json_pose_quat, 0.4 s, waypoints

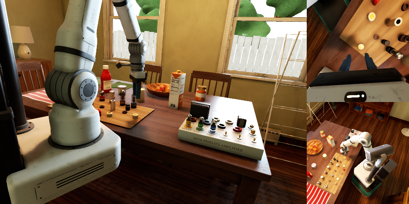R 405 144 141, 0 -1 -100, 36 93 -1, 42. Base. Camera -117 -536 400, 65 69 -32, 74 -67 6
{"arm": {"position": [0.405, 0.144, 0.141], "rotation": [0.001, -0.182, -0.983, 0.005], "gripper": 0.042}, "base": [0.000, 0.000, 0.000]}

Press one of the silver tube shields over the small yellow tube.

{"arm": {"position": [0.356, 0.286, 0.140], "rotation": [0.003, -0.182, -0.983, 0.001]}}
